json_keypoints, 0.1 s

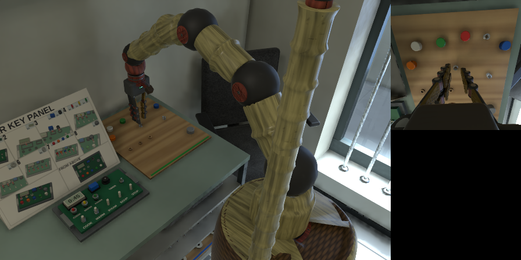R 750 -84 63, 0 1 -100, 0 -100 -1, 26. Base. Camera -213 612 946, 53 -57 -63, -72 -70 2
{"arm": {"points": [750.7, -84.5, 183.0, 750.1, -61.0, 63.1, 750.1, -106.5, 62.8]}, "base": [0.0, 0.0, 0.000]}

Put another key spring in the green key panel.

{"arm": {"points": [750.8, -83.9, 181.4, 750.2, -60.5, 61.5, 750.2, -106.0, 61.3]}, "base": [0.1, -0.1, 0.000]}
